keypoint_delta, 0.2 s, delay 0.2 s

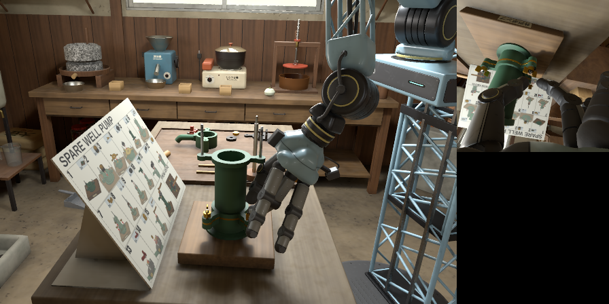R 63 380 675, -57 82 7, 5 12 -99, 14, tips 0 -20 176, 30 125 157, 0 18 178, -30 121 160. Base. Camera 1392, 1 37 93, 100 -2 0

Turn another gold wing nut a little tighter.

R492520508505504506503504497t500499500i500501500m500500499r500503497 B500500500
